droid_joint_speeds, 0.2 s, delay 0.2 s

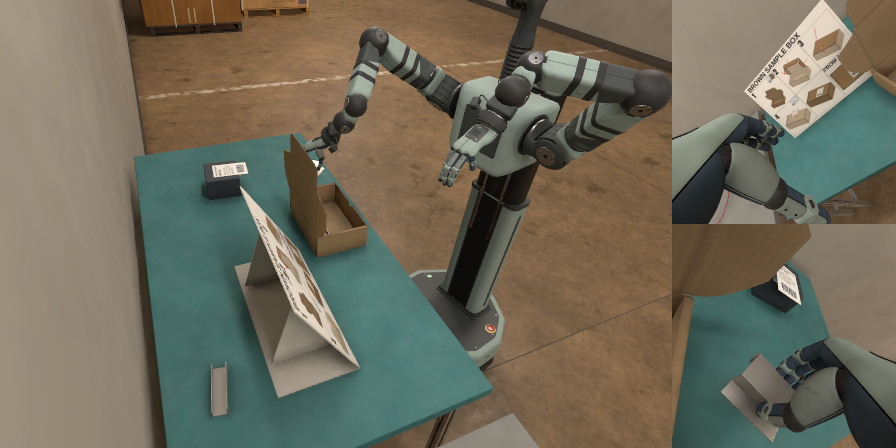R joints 131 31 28 108 64 10 30, 510 -346 106, 1 0 -100, 58 -82 1, 27, tips 12 18 105, 18 58 105, 3 58 105, -10 58 102. L joints 160 38 57 115 69 -19 -18, 457 191 352, 0 0 -100, -100 0 0, 81, tips 13 10 103, 18 -89 104, 3 -89 105, -11 -90 102. Torso joints 755. Base. Camera 1181 697 854, -47 -62 -63, -82 57 5

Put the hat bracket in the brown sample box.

[0.08, -0.18, 0.16, -0.04, -0.24, -0.06, -0.50, 0.84, 0.000, 0.000, 0.000, 0.000, 0.000, 0.000, 0.000, 0.000, 0.000, 0.000, 0.000, 0.000, 0.00, -0.01, 0.00, 0.00, 0.00, 0.00, 0.00, 0.00, 0.000, 0.000, 0.000, 0.000, 0.000, 0.000, 0.000, 0.000, 0.000, 0.000, 0.000, 0.000, 0.000, 0.000, 0.000, 0.00]
